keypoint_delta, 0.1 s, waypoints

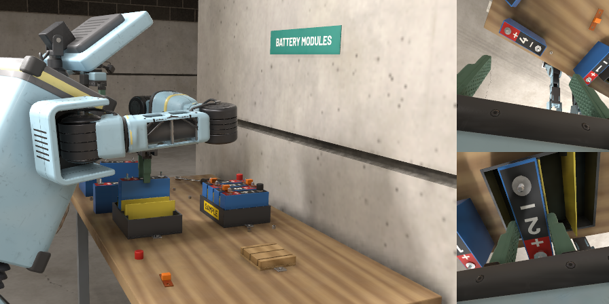R -241 350 1523, -1 100 0, 42 0 -91, 40. L -480 174 1880, 0 100 0, 67 0 -74, 110. Base. Camera 495, 0 17 98, 100 -3 0

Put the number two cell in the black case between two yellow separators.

R499499499503501491495501510 L500499499 B500500500
